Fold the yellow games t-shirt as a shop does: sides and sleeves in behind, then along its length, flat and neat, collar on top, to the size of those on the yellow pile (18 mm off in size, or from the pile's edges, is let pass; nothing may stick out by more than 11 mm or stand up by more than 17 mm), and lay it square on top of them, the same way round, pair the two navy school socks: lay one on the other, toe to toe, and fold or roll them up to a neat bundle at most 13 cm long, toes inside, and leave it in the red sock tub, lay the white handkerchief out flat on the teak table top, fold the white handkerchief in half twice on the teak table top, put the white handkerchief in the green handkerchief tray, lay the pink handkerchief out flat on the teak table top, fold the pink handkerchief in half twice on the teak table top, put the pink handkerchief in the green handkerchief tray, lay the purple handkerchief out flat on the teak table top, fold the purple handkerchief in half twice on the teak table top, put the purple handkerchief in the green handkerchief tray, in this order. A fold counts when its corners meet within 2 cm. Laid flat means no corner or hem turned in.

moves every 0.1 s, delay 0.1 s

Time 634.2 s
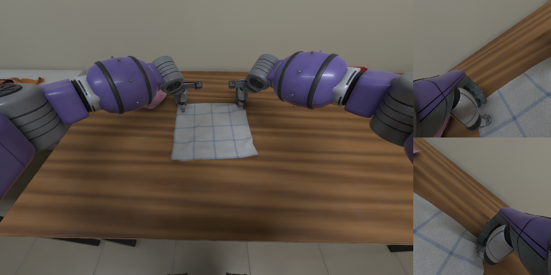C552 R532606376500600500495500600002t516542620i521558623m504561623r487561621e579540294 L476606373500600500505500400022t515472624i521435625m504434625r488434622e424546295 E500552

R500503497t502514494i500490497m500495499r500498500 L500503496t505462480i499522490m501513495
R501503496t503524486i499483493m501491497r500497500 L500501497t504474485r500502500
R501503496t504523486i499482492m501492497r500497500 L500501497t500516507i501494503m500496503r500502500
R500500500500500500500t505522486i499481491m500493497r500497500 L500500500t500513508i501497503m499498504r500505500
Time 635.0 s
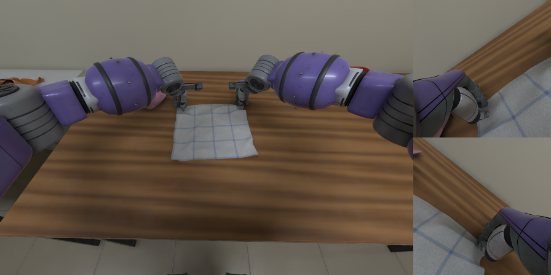C552 R532606375500600500495500600000t514551617i519556624m504554622r487555621e580540293 L476606371500600500505500400003t515461624i521442625m504444625r488446622e423546294 E500552

Rt506524485i500477489m501492497 Lt500494500i500504500m500505500r500505500
Rt506524485m501491497 Li500504500m500505500r500504500
Rt501487506i500502501m500503502 Lt500494499m500505500
Rt500491506i499498501m500499502r500495500 Li500505500
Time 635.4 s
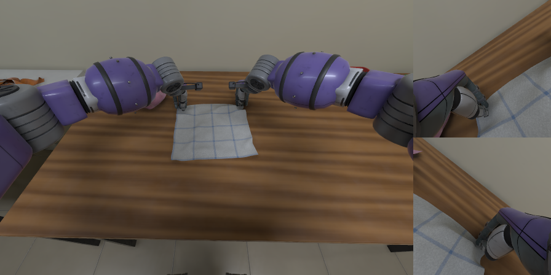C552 R532606375500600500495500600000t515552618i522554624m504553623r487552621e580540293 L476606371500600500505500400000t515458625i521446625m504449626r487452622e423546294 E500552

Rm500498502
Rt501497503i500496500 Li500506499
Rt501502501i500494499m500495500 Lt502482494i499511496m501506498
Ri500494499m500495500 Lt504465484i497520491m501510495
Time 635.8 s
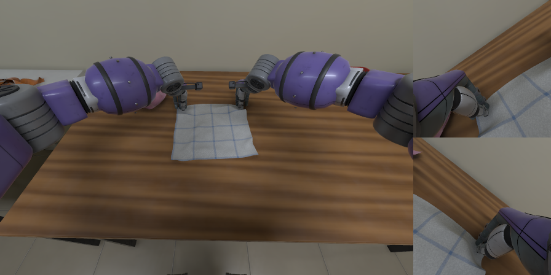C552 R532606375500600501495499600000t514543624i521553626m504552626r487548621e580540293 L476606371500600500505500400000t515458625i522448626m504452626r487453622e423546294 E500552

Rt501504500i500494499 Lt507452471i496528485m502514492
Rt502517494i499489496m501495497 Lm502513492
Rt505534483i497479490m501490494
Rt508548471i495471484m502485491 Li495528484
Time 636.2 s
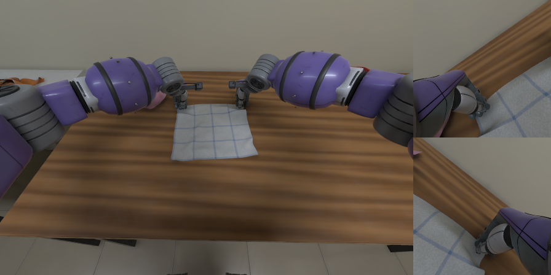C552 R532605375500600501495499600000t514544625i522551626m504548626r487547621e580540293 L476606371500600500505500400000t514449623i522450626m503454625r487453622e423546294 E500552

hold
Rt508541473m503486492
Rt508539474 Li495527485
hold
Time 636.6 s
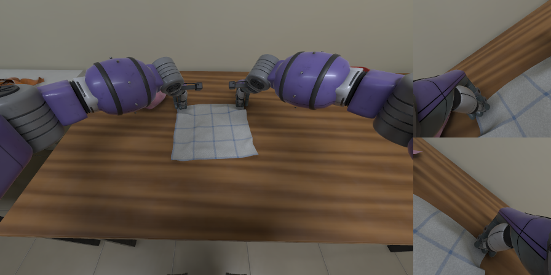C552 R532606375500600501495499600000t514552623i522549625m503547625r487547621e580540293 L476606371500600500505500400000t514449623i522451625m504454625r487453622e423546294 E500552

hold
hold
hold
hold
hold
hold
hold
hold
hold
hold
hold
Lt508461474
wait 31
Ri495473485
R500503501498500500500t506530482i496479489m501490494r500502500 L500502501498500500500t506470482i496521489m501507495r500498500
R500503501496500500500t503516492i497488494m501494497r500501500 L500502501496500500500t503485492i497513494m501504497r500499500
R500503501495500500500t501492501i499501500m500505500r500506500 L500502501496500500500t502508501i499499500m501494500r500494500
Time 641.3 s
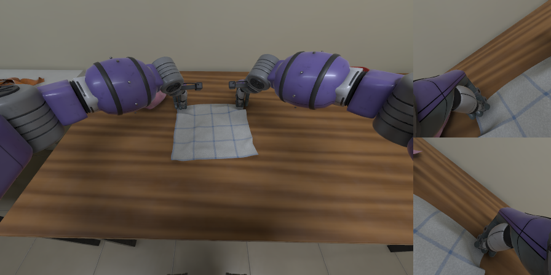C552 R532606375500600500495500600000t514551623i522549625m504548625r487548621e580540294 L476606371500600499505499400000t514448623i522450626m503455625r488453622e424546294 E500552

R500503501496500499500t501489502i500505501m499502500r500502500 L500502501497500500500t502513503i499497500m501494501r500499500
Rt502489501i500506500m500507500r500506500 L499503501t502513502i499497499m500493500r500494500
Rt501484502i500512500m500511501r500510500 Lt501517502i499489500m500490501r500491500
Rt501479503i500518499m500512501r501511500 Lt501522503i499483499m499484502r500485500
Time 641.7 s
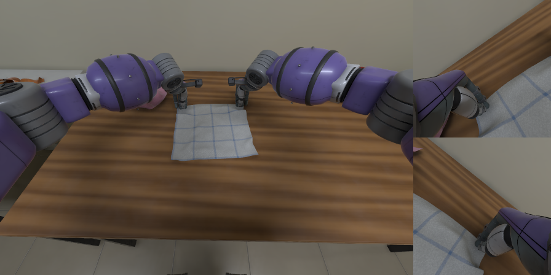C552 R532606375501600495495505600000t514549622i522551625m504549624r487552621e578540295 L476606372501600495505495400000t514450622i522447626m504452624r487449622e425546295 E500552

Ri500520499m500511501r500510500 L499502501t501522504i499483499m500487502
Rt501490501i498517499m500510501r500506500 Li499485499m501490501
Rt500495500i498511500m500509501 Li499491500m501493501
Ri498505501m500508502 L500502500m501493502
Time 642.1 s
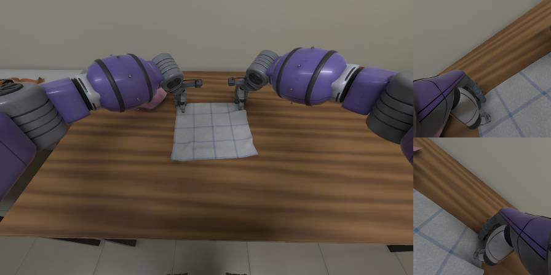C552 R532606375501600495495505600019t515531624i521570623m504561624r487564621e578540295 L476606372501600495505495400021t515471625i521432623m504439624r487434622e425546295 E500552

R501503500t500494500i499504501m500510502r500503500 Lt500503500i500496501m500491502r500497500
Rt500497500i500501501m500509502 Lm500492501
Rt500496500i500502501m500511501r500505500 L500503501t500504500i500497501m500490501r500496500
Rm500510501 Lt500504500i500498501m500490501r500497500
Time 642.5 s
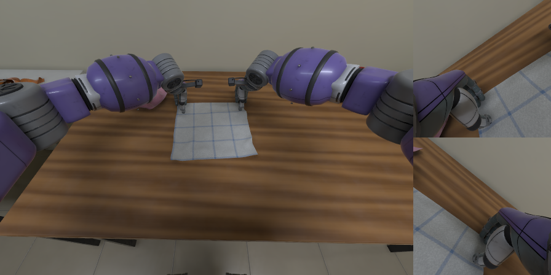C552 R532606375501600495495505600031t515525624i520575624m504568624r487568621e578540295 L476606372500600496505496400029t515473625i520426624m504433625r487432622e425546295 E500552

Rt500496500i500503501m500510501r500504500 Lt500504500i501497501m500491501r500497500
R500504500500500500500i501502501m500508501r500503500 Lt500504500i501496501m499491501r500496500
R500504500501500500500 L499503501501500500500r500497500
R500504500502500500500i501500501 L499503500502500501500
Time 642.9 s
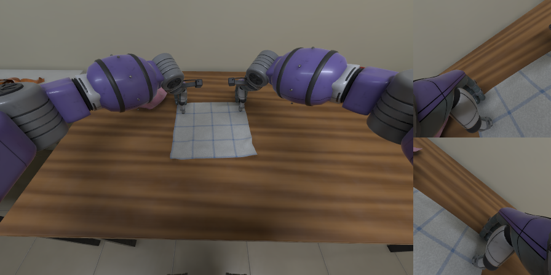C552 R532605375501600496495504600039t515522624i520576625m504576625r487572621e578540295 L476606372500600496505496400038t515478624i521425625m504425625r487428622e425546295 E500552

R500504500503500500500m499503502 L500503500503499501500i500499501m500498501
R500503499504500501500i501499501m499501502 L500503500504499500500m500500501
R501503499504500501500m499500501 L500503500504500500500t500499500i500498501m500496501r500501500
Rt501504500i500497500r500497500 L499503500503500500500t501489498i500505499m500502499r500502500
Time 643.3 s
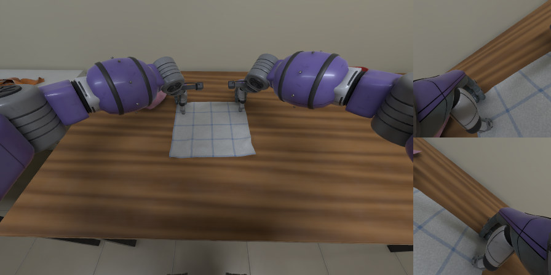C552 R532606375500600501495499600041t514521624i521576626m504578626r487573621e580540293 L476606372500600501506501400042t515479624i521424626m504422625r487426622e424546294 E500552

R500504500501500500500t501511498i500493498m501496498 L499503500502500500500t502480496i500511498m500506499
R500504500501500500500t501515497i500491498m501494498 Lt502474493i500514497m500509498
Rt500496501i500501500m501496500r500503500 Lt501483495m500507499r500502500
Rt500489502i500504501r500503500 Lt499516504i500495502m500502501r500499500
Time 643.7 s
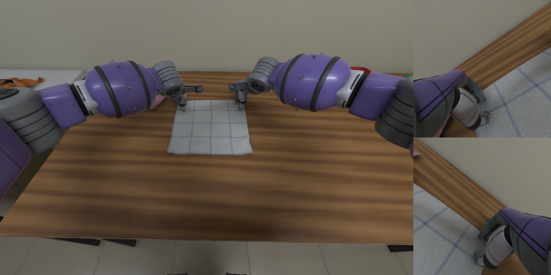C552 R532606375500600504495496600027t515530623i521569625m504575625r487571621e581541293 L476606372500600504505504400017t516462621i521433624m504426625r487428622e422547294 E500552

Rt500485502 Lt498524505i500490502m500499501r500498500
Rt500487501 Lt499521504m500497501
Rt500489501 Lt499512501
Lt500509501m500499500
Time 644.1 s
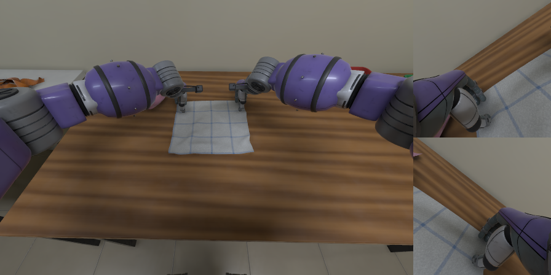C552 R532605375499600504495496600036t515522624i521573626m504573626r487573621e581541293 L476606372500600504506504400031t515474623i521428625m504427625r487427622e422547294 E500552

Rt500493501 Lt500509501
hold
Rt500495501 Lt500507501
Rt500496501
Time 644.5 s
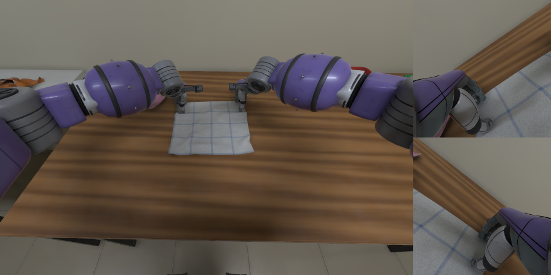C552 R532605375499600504495496600040t515518624i521573626m504573626r487573621e581541293 L476606372500600504506504400038t515479624i521427625m504426625r487426622e422547294 E500552

Lt500505501
Rt500497500
Rt500498500 Lt500504501
hold
R500504500500500499500
Rt500499500 L500504500499500501500
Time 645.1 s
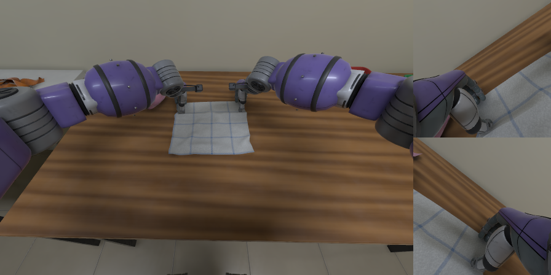C552 R532605375500600504495496600040t515518625i521573626m504573626r487573621e581541293 L476605372500600504506504400039t515481624i521427625m504426625r487426622e422547294 E500552

Rt499500500i500498500m500497500r500499500 Lt500501501i500501500m500501500r500502500
Rt500503500m500498500r500495500 Lt501498500r500505500
Rt501516497i500491498m500495498r500493500 Lt502484497i500508499m500504499
Rt500504500i500498500m500498500r500498500 Lt503468490i500517496m501509498r500504500
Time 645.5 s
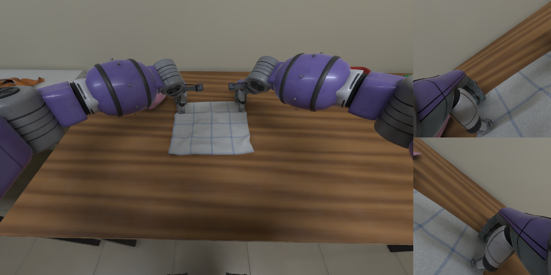C552 R532605375500600504495496600038t515519625i521571626m504572626r487572621e581541293 L476605372500600503506503400038t515480625i521427625m504427625r487428622e423547294 E500552

Rt501509498i500495499m500496499r500497500 Lt504461484i499522493m501512496r500503500
R500503500t500497501i500503501m500501501r500501500 L500502501t499510502i500495501m500499501r500498500
Rt500497501r500502500
Rt500495502 L500502500
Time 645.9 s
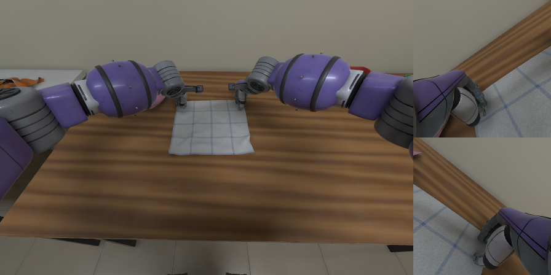C552 R532606375500600504495496600025t515527623i521566625m504568625r487568621e581541293 L476607372499600503506503400000t516453617i520441622m505436623r487432622e423547294 E500552

R500504500t500496501i500499500m500498500r500499500 Lt499509503i501496502m500499502r500502500
Rt500501500i500497499r500494500 L499505500t500502502m500500501r500505500
Rt500499501i500499500r500499500 L500505499500500500500t500493499i500505499m500502499r500505500
Rt500502500i500498500r500496500 Lt502479493i499513496m500507497r500505500
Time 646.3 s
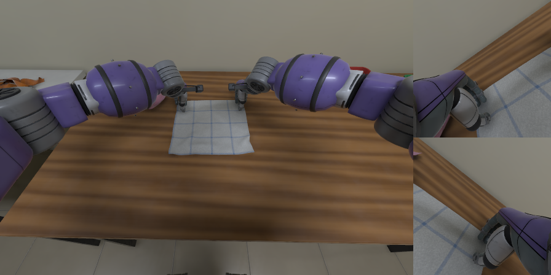C552 R532606375500600504495496600026t515527624i521568625m504568625r487568621e581541293 L476606372499600504505504400022t515469623i521432626m504432625r487432622e423547294 E500552

Rt501515496i499491498m500495498r500496500 L499505500t504469486i499519493m500510496
R501505500501500500500t500501500i500497500m500496500r500496500 L499503501501500500500t505468483i499519493m500511497
R501504500t500500501i500497500m500496500r500497500 L500502500t503480489r500502500
R500503500501500500500t499497502i500499501m500497501r500495500 L500502500501500500500t499519508i500492503m500494504
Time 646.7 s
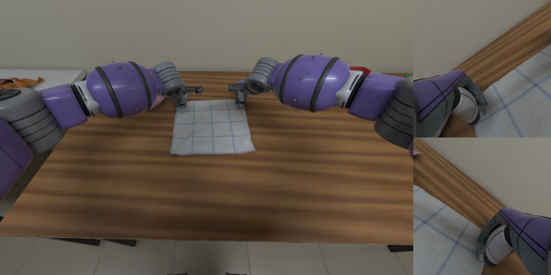C552 R532606375500600504495496600012t516536622i521562624m504564624r487563621e581541293 L476607372500600504505504400000t516448616i521442622m504442622r487437622e423547294 E500552

R500504500501500500500i500497501m500496500 Lt499515509i500497503m500498504r500506500
Rt500500501i500497500m500495500r500495500 L500503500501500500500t499511507m500500503
R501505500501500500500t500500501i500495500m500495500r500495500 Lt500502502i500501501r500506500
Rt500501501i500494500m500495500r500495500 Lt500500501i500504500m500504500r500506500
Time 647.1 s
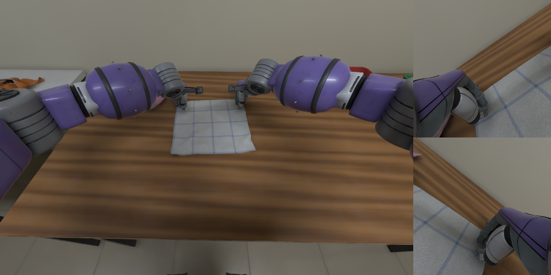C552 R532606375500600506495494600010t515535623i521560626m504560625r487558622e581541293 L476606372500600507505507400002t515457623i521439625m504442625r487442622e422547294 E500552

Rt500502501m499495500r500495500 L499505500t500499501i500505500m500505500r500506500
Rt500503501i500494500m499495500r500495500 L499505500500500501500i500504500m500505500r500506500
R501505500t500504501i500494500m500495500r500495500 Lt500498501i500505500m500505500r500506500
Rt500505500i500494499m500495500r500495500 L500505501i500505500m500505500
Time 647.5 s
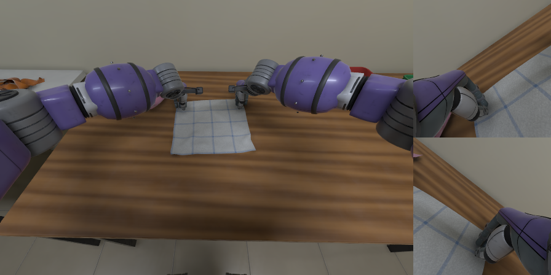C552 R532605375500600507495493600002t515537624i521554626m504554625r487552622e582541293 L476606372500600507505507400000t516456624i521443626m504446625r487449622e422547294 E500552

Rt500506500i500495499m500495500 Lt499497500i500506500m500505500
Rt500507500i500496499m500496500 Li500508499m500505500
Rt500507500 Lt500496499i500508498m500502499
Rt501512496i499493498m501496498 L499506500t502481492i499514494m501506496
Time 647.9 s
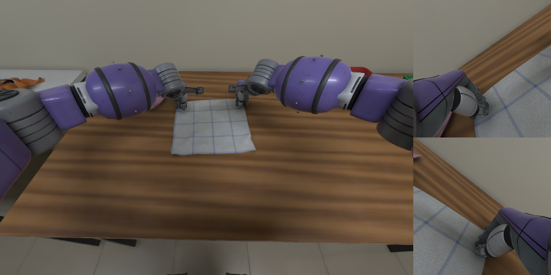C552 R532605375500600507495493600000t514540626i521550626m504548626r487547622e582541293 L476606372499600507505507400000t515456625i521446627m504451626r487453622e422547294 E500552

Rt503531487i498483492m501491495 Lt504463481i497525488m501512493
Rt506545475i496474486m502487492 Lt507454472i496530484m502515492
Rt508547471i496472484m502486491
hold
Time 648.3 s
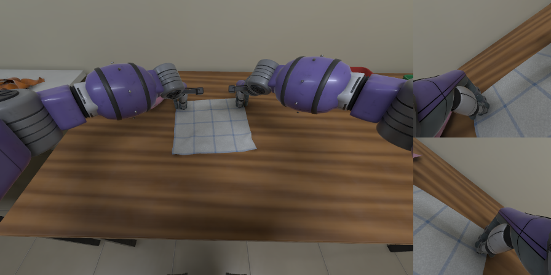C552 R532606375500600507495493600000t513545625i521549625m503547625r487547622e582541292 L476606372499600507505507400000t515452624i522448626m505453625r487453622e422547294 E500552

Rt508542473
Lt508460474m502512493
hold
Rt508540474
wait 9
R501503500 L500504500
R500497501500500500500e501511495 L500498500e502511495
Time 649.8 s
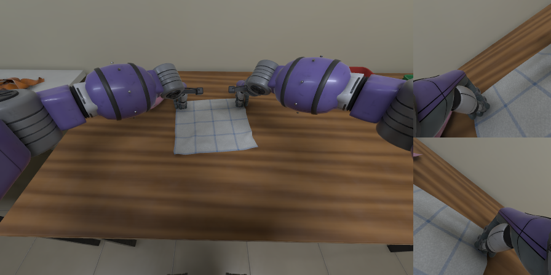C552 R532606375500600507495493600000t514549623i522549625m503546625r487547622e582541292 L476606372499600507505507400000t514449623i522449626m504455624r487453622e422548293 E500552

R500488501e499518491 L500489500500500500500e505518490
R501478501501500500500e497514489 L500478501e508514488
R501472500e494509490 L500472501e511507489
R500474500e491504491 L500474500e512503490
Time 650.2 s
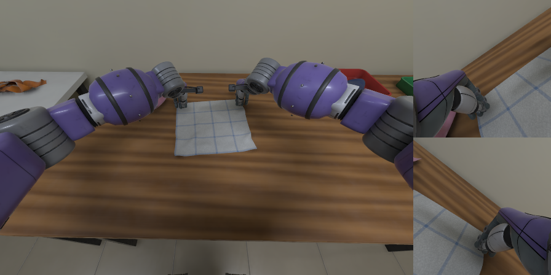C552 R532605376500600507495493600000t514549623i522549625m503547625r487547622e581551290 L476605373499600507505507400000t514449623i522449626m504454625r487453622e424557291 E500552

R500478500t501494501i499501500m501504500r500504500e489500492 L500478500t501507501i499501499m500495500r500496500e513499490
R500481500t501493501i500502501m500504501e487499492 L501481500t500508501i499500500m499495501e515498490
R500488499t500494500e485501491 L500487499t499508500i500501500e516499489
R500497499499500500500t500502498i500496499m500501500e485507492 L500496499t499499498i499507498m499498501e516505489
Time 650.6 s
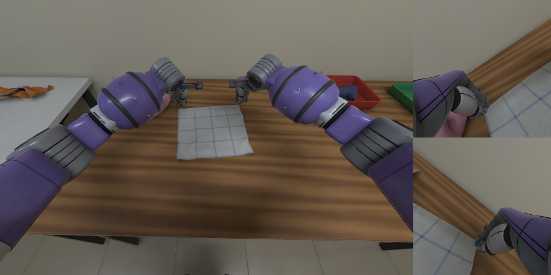C552 R532604379500600508495492600000t514546624i522552626m504549625r487549622e577561289 L476604375500600507505507400000t515452623i523445627m504453624r487450622e429566289 E500552

Re490509495 L500502499500500500500t499499498m499497501e511508493
Rt500500499i500498499m500501500 Lt499502500i500503499m499496502
L500498501500500500500t499501500i500503499
R500498500m499501501 Lt499501500
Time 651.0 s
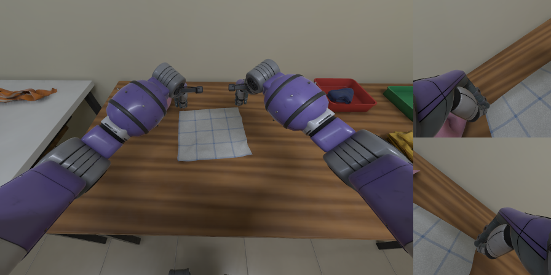C552 R532607379500600506494494600000t514545623i523551626m504549625r487551622e573567287 L476608376499600507505507400000t515454622i523448626m503454623r487449622e434572287 E500552

Rt500503499 Lt499501500i500501500
hold
Rt501503499 B493499500
Lt499500499 B481496501
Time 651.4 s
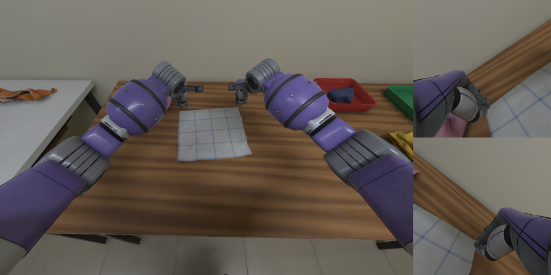C552 R532607379500600507495493600000t513543623i522548625m503551626r487551622e573567288 L476607376499600507505507400000t515455622i523448626m503452624r487449622e434572287 E500552

Rm501499499 Li499502499 B466494501
B454492501
Rt501503499 B445490502
Lt500499500 B442489502
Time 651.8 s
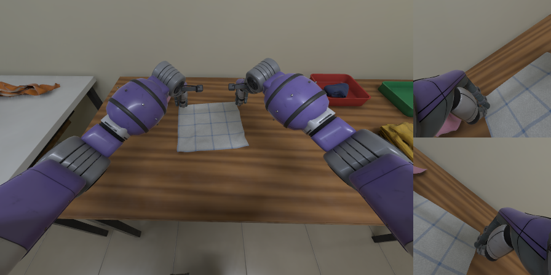C552 R532607379500600507495493600000t513542623i522548625m503550625r487551622e573567287 L476607376499600506505506400000t514456622i523448626m503450625r487449622e434572287 E500552

Rm500499500 B442489502
B445490502
Li500502500m500501500 B453491502
Rt500503499i501502501m500498499 B465493501
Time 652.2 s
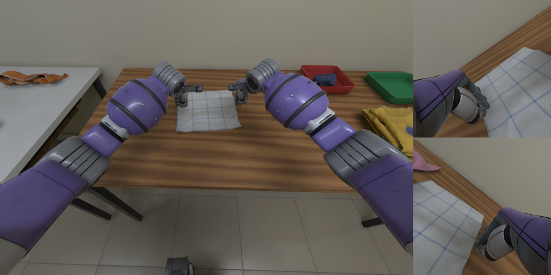C552 R532607379500600507495493600000t513542623i522548625m503550626r487551622e573567288 L476607376499600507505507400000t514455622i523448626m503450625r487449622e434572287 E500552

B480496500
hold
hold
Rt500502499 Lm501500500
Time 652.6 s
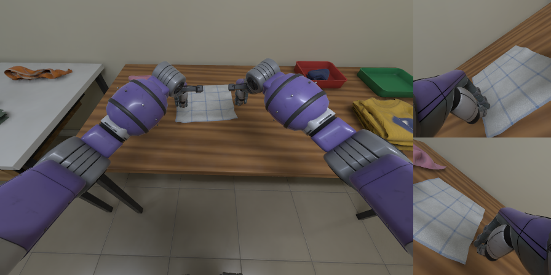C552 R532607380500600507495493600000t513543623i523550626m503550625r487551622e573567288 L476607376499600507505507400000t514456622i523448626m503451626r487449622e434572288 E500552

Lt500498500i499502499m501501499
Ri499499500
hold
hold
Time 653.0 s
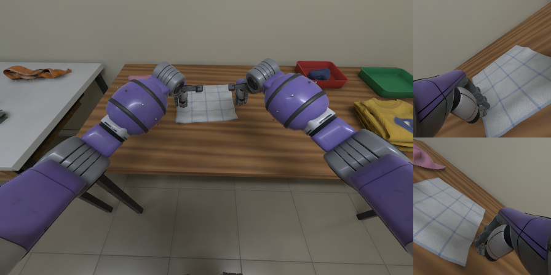C552 R532607379500600507495493600000t513543623i523550626m503550625r487551622e573567288 L476607376499600507505507400000t514455622i523448626m503450625r487449622e434572287 E500552

hold
hold
R499502498499500500500m500499499 L499502497499500500500t500499500i500502500m500501500
R497504496t500499500i500501500m500501500r500502500 L498504495t500502500i501500500m500499500r500498500
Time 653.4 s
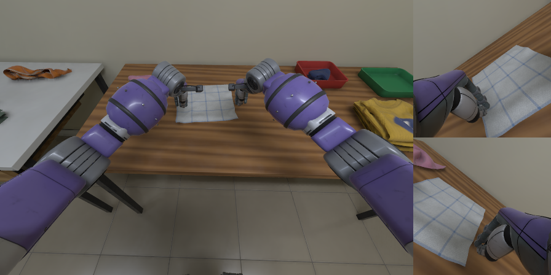C552 R532607379500600507495493600000t513543623i523550626m503550625r487551622e573567288 L476607376499600507505507400000t514455622i523448626m503450625r487449622e434572287 E500552

R496505495498499500500t500492500i501509501m501507500r500508500 L497505493498499500500t500510501i500494501m499493500r500493500
R495506494497499500500t499494500i500506500m500504500r500505500 L497505492497499500500t500507501i499496501m500496500r500496500
R495507494497499500500t500490501i500510500m501509500r500508500 L497507492497499500500t500510501i499492500m501492500r500493500
R495508494497499500500t501496501i499504500m500504500r500503500 L496508492497499500500t500504500i499497499m501497500r500497500
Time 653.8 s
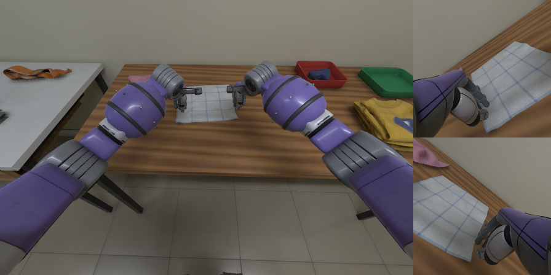C552 R530609377500600503494497600004t512537623i523556626m503555625r487557622e573568287 L475609373499600503506503400003t514462623i523443627m503445626r487444622e433573286 E500552

R495509494497499500500t501492501i499508500m501509500r500508500 L496509492496499499500t500508501i499492500m501492500r500493500
R496510494496499500500t501497501i499503500m500504500r500503500 L497509493496499499500t500502501i499498500m500497500r500498500
R497511495496500499500t501492500i499507499m500508500r500508500 L498510494496499500500t501506501i499494500m500493500r500493500
R497510496496500499500t501498500i499502500m500502500r500502500 L499511495496499500500t501501500i499499499m500498500r500498500
